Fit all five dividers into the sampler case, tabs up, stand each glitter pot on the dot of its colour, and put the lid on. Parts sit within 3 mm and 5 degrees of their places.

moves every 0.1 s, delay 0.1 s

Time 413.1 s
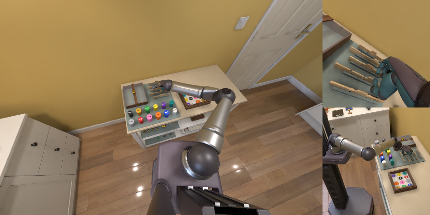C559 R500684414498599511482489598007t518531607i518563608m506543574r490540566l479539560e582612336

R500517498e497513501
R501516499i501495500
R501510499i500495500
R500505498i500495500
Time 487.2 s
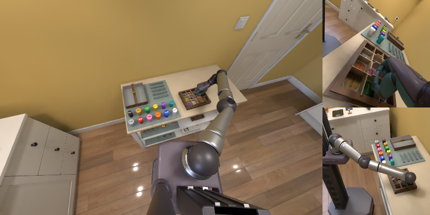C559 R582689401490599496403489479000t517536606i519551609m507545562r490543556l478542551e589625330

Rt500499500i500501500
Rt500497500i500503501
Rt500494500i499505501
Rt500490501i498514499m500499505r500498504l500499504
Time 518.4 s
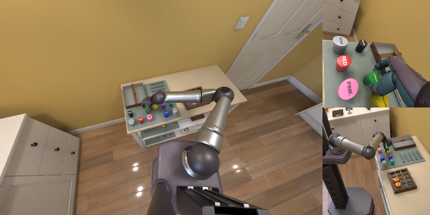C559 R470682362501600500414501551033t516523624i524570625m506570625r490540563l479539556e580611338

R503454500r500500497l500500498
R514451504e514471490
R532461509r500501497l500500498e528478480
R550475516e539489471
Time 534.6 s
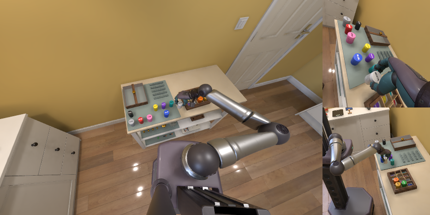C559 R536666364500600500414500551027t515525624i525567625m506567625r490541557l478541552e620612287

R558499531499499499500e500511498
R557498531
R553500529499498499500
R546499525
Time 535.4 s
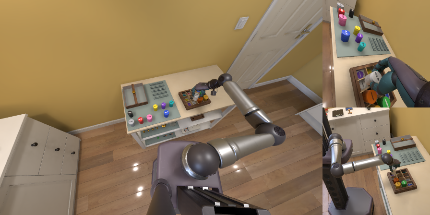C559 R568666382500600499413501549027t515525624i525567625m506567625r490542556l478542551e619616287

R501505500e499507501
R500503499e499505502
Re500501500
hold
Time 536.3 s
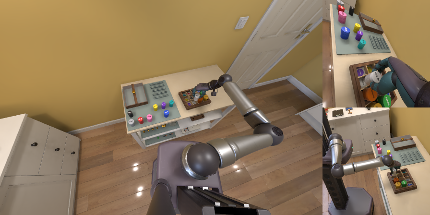C559 R570668382501600499413501549027t515525624i525567625m506567625r490542556l478542551e619618288

R499536500e496521502
R500532500500499500500i495477492r500501499
R499525499
R499514499
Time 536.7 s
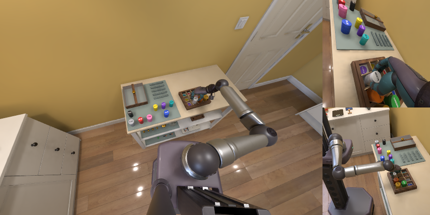C559 R570680383500600498413501549027t515525624i524568625m506567625r490542556l478542551e618624288

R500506499
hold
hold
hold
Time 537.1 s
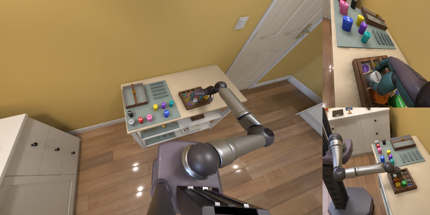C559 R570684383500600498412500548027t515525624i522568625m505567625r490543556l478542551e618626288

Rt501522493i499488497m500489496
Rt499500500i500499500m500499500
Rt500498500i500502500m500502500
Rt500497500i500504500m500504500
Rt501492500i500509500m500509500r500499502l500499501
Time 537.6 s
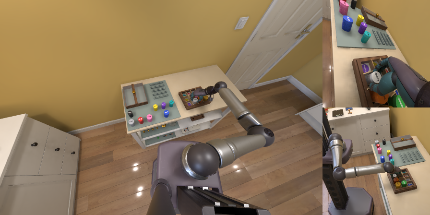C559 R570684383500600498412501548032t515522624i522570625m505569625r490543556l478542551e618626288

R499500499i501508500m501508500r500498506l500500503
Rt500497500i501502500m501503500r500499504l500499504
Rt500501500
R499492499t500496500i500505500m500505500r500499505l501498504
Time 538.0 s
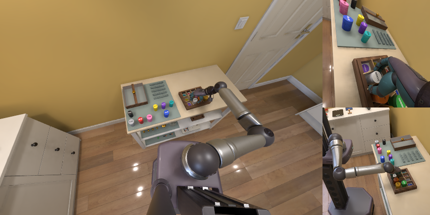C559 R570684383500600498412501548045t515516624i523576626m506576625r490541560l478541555e618626288

R499480499i500506500m500506500r500499505
R493469497r500500504l501499503e503486499
R481464492500501500500r500500502e503484499
R464470484l500500501
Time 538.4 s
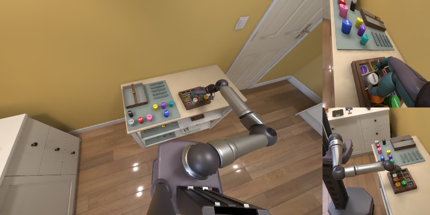C559 R569678382500600498412501548054t515512624i523582626m506582625r490540565l479539559e618623288

R449480478
R438492473e501488502
R433497472500501500500e499490507
R431499471e497491512
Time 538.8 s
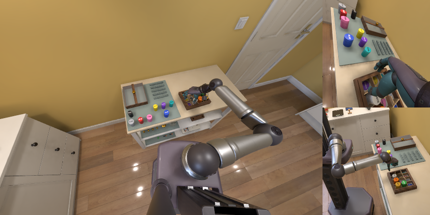C559 R552672376500600498413501549055t515512624i523582626m506582625r490540566l478539559e619618288

R431499471e496490516
R431499470e493489522
R432500470501501501500e488489528
R432500471e486488533
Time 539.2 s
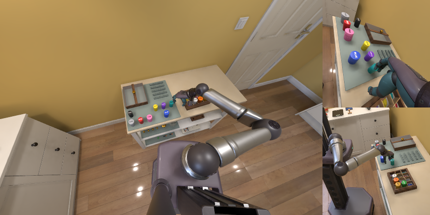C559 R529672366500600498413501550055t515512624i523582626m506582625r490540566l478539559e618615293

R432500471e481488539
R432499471
R432499470501501500500
R432499470
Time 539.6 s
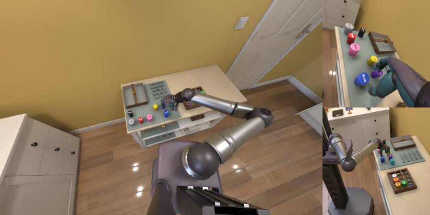C559 R507671357500600499414500550055t515512624i523582626m506582625r490540566l478539559e612610306

R432499470
R435500472
R441501475e453524544
R454505480
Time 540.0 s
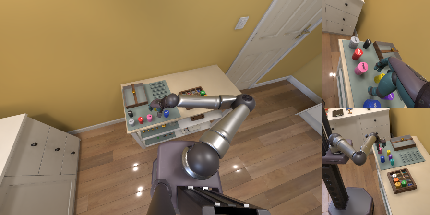C559 R484672348500600500414501551055t515512624i523582626m506582625r490540566l478539559e599608324

R471509487
R487511493
R496510497
R499507498
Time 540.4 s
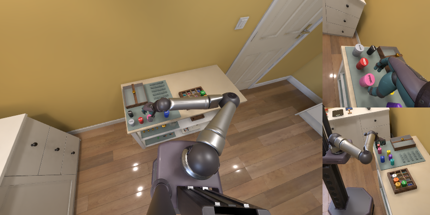C559 R475675344500600500414500551055t515512624i523582626m506582625r490540566l478539559e588615332

R500504499
hold
hold
R501500499
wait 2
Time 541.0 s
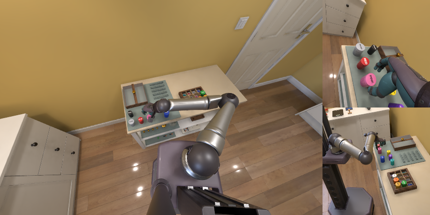C559 R474676344500600500414500551055t515512624i523582626m506582625r490540566l478539559e588617332

hold
hold
R501500499
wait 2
R502505498
R502511497501501500500t500505500i500495500m500495500
R502515497
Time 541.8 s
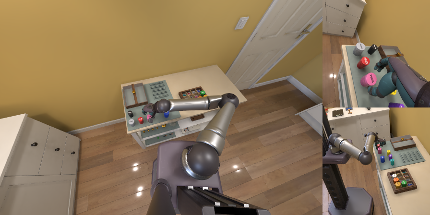C559 R475677343500600500414500551054t515512624i523582626m506582625r490540566l478539559e588617332

R501515498t500505500i500495500m500495500
R501510499500500500500t500504500i500495500m500495500
Rt500504500i500495500m500495500
R500501499t500504500i500495500m500495500
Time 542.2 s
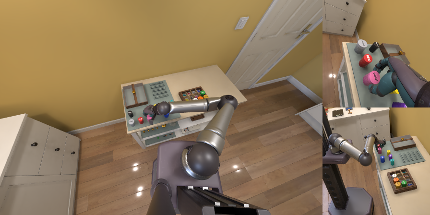C559 R475682343500600500414500552041t516518625i523575626m506574625r490540566l478539559e588620332

Rt499504500i500494500m500495500
Rt499499500i500499500m500498500
Rt501516497i499493498m500494498r500500499l501500499
Rt503533490i499485496m500487495r500500497l501500497
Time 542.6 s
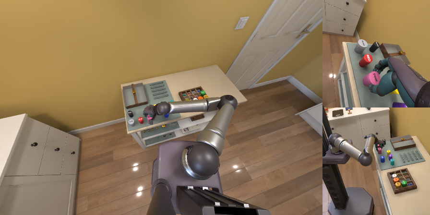C559 R475682343500600500414500552037t515519625i524571626m506571626r490540566l478539559e588620332

Rt505544482i498479493m499481491
R501493499t505541483r500500497l501500497
R501482499t505542482i497477492m499478491r500500497e501491500
R501466500m500479492l501501498e502480501
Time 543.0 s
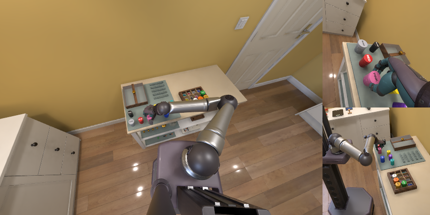C559 R475681343500600500414500552033t516523624i524571625m505570625r490540562l479539556e588620332

R502453500r500500497l500500498e502470501
R513451506e514467492
R530461515r500501497l500500498e529474478
R547475524
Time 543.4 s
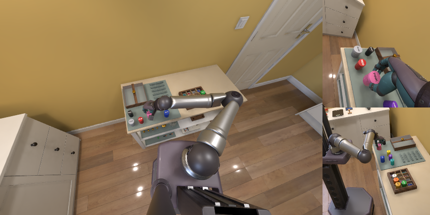C559 R477667344500600500414500552032t516523624i524571625m505570625r490540559l479539553e590611331

R558489530500499500500
R562495532i497476492r500501499l500501499
R562498533e538506454
R562499533499499500500e531511458
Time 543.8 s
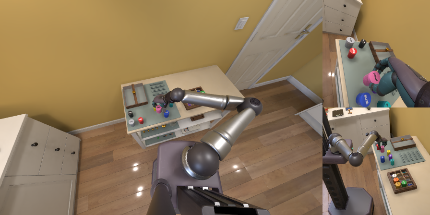C559 R496663354500600500414500551032t515523624i525570625m505570625r490541557l479540552e604607318

R562500533r499501499l500501499e526514461
R563500533e521511465
R563499532e515513470
R562498532e512513475
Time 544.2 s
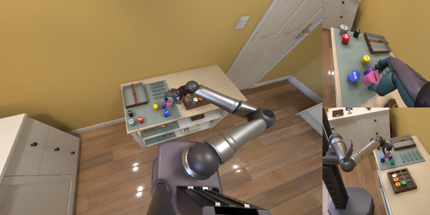C559 R517662366500600499414500550032t515523624i525570625m505570625r490542556l478541551e613609304

R562499532500499499500e509512480
R562501533e505512487
R562499533e503511491
R562499533
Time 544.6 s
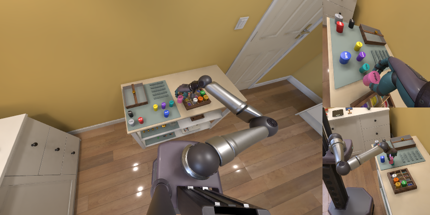C559 R537663377500600499413501550032t515523624i525570625m505570625r490542556l478542551e616615297

R562499533500499500500
R562499533e497505506
R561499532e495505511
R558499530e494503514
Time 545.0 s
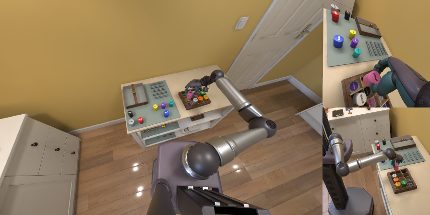C559 R559663388500600499413500549032t515523624i525570625m505570625r490542556l478542551e616617296

R552499527500500499500e493500516
R540501521
R526504514
R514507507
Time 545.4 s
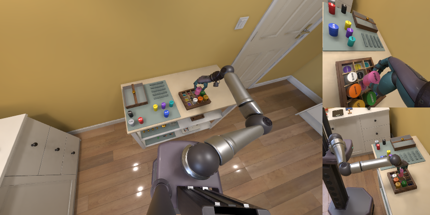C559 R575663397500600499413501549032t515523624i525570625m505570625r490542556l478542551e614618300

R506507502
R502505500
hold
R499501499
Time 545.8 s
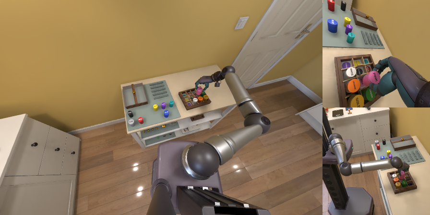C559 R578666398501600499413501549032t515523624i525570625m505570625r490542556l478542551e614619301

hold
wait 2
R499499499500499500500
hold
R498505500
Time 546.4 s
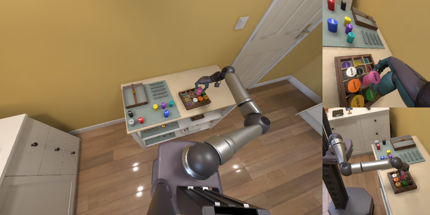C559 R578666398501600499413501549032t515523624i525570625m505570625r490542556l478542551e614619301

R498516500
R497528500
R498535500e496520502
R498535500e495522502
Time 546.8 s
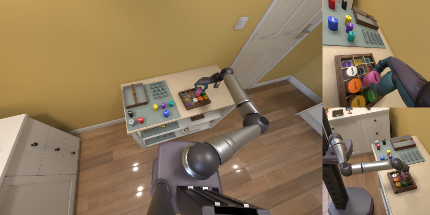C559 R578670399501600499412501548032t515523624i525570625m505570625r490542556l478542551e613621301

R499529500e496518501
R499519499500500500500i496475492r500501499
R499510499
hold
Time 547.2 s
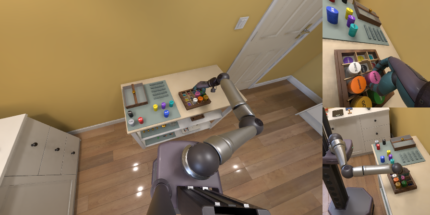C559 R577681399501600498412501548032t515523624i525570625m505570625r490542556l478542551e612627302

hold
Rt503533488i497481494m501484494
Rt501512498i499493499m501494499
Rt500499500i500501500m500501500
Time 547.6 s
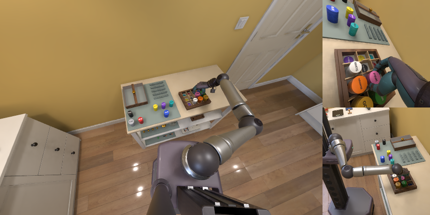C559 R577681399500600498412501548033t515522624i524570625m505570625r490543556l478542551e612627302

Rt500498500i500503500m499503500
Rt500497499i500506500m499506500
Rt500493499i500510500m500511500r500499504l500499504
Ri500511500m501512501r500499503l500499503
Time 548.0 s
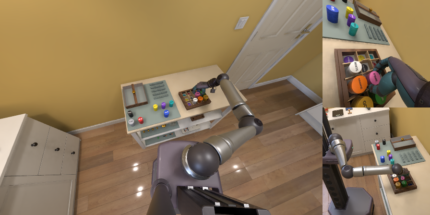C559 R577682399500600498412501548040t515518624i524573625m505573625r490543556l478541551e612627302

Rt500498500i500511500m502510501r500498506l501498505
R498498499t500498501i500512500m502508501l500500503
R499488499i500502500m501500500l500500503
R498477497i500498500m500497500r500500502
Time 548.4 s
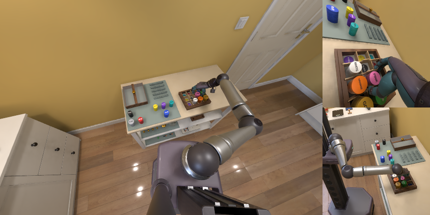C559 R577682399500600498412501548058t515513624i524586625m507586626r490540562l478540556e612627302

R488470491r500500502l501500502
R475471483i500498500r500500502e508487488
R461479474r500500502e509493483
R451489467500501500500r500500502l500499501e509498481
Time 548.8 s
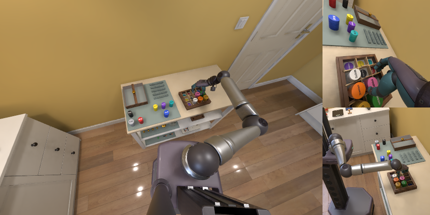C559 R572673396501600498412501548056t515512625i524582625m507582626r490540565l478540558e614623300

R445496463e508499482
R443499461500501501500e507499484
R443499461501501501500e505498488
R443499461e503497493
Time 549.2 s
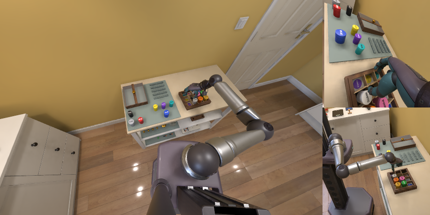C559 R555671384501600499413501549056t515512625i524582625m507582626r490540566l478539559e616622294

R443499461e502494497
R443500461500501501500e500493502
R442500461e498490508
R443499462e496492512
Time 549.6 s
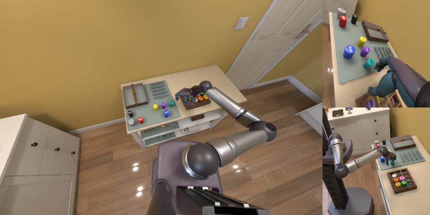C559 R536671371500600499413501550056t515512625i524582625m507582626r490540566l478539559e617620293

R443499462e494492517
R445500462501501500500e491493521
R451502466e490496522
R460505472
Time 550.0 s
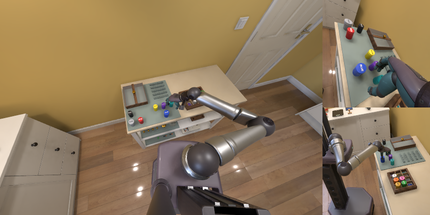C559 R517672359500600500414500551056t515512625i524582625m507582626r490540566l478539559e616617298

R473508482
R485511490
R494510495
R499508497
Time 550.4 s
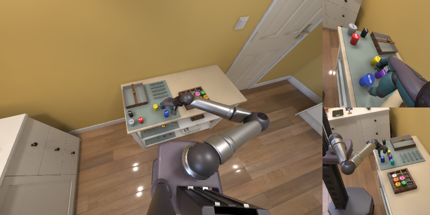C559 R508674354500600500414500551056t515512625i524582625m507582626r490540566l478539559e613617304

R500505499
hold
hold
R500500499
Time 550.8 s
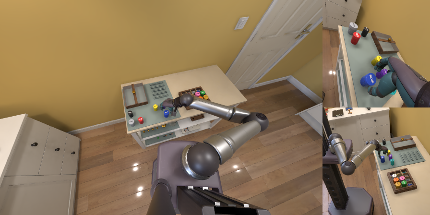C559 R508676353500600500414500551056t515512625i524582625m507582626r490540566l478539559e613618304

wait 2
R500508498
R500517498t500504500i500495500m500495500e501513497
R501522498
R501521498t500504500i500495500m500495500
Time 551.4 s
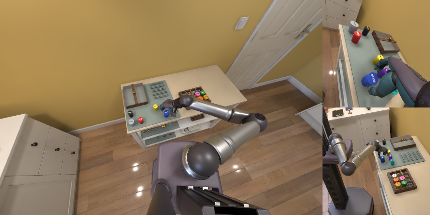C559 R508680353500600500414500551051t515513625i524580625m507580626r490540566l478539559e613620304

R500514498t500504500i500495500m500494500
R500508499t500504500i500495500m500494500
Rt499505500i500495500m500494500
Rt499505500i500495500m500494500
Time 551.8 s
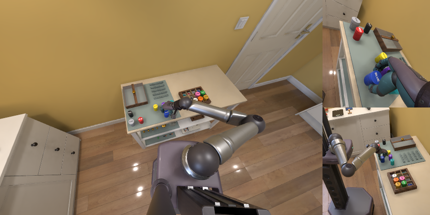C559 R508684353500600500414500551040t516518625i524573625m507573626r490540566l478539559e613623303

R500499499t500500499i500495500m500499499
Rt500508498i500497499m500496498l501500500
Rt502526494i499491498m499488496r500500497l501500498
Rt504540486i498483495m499482493
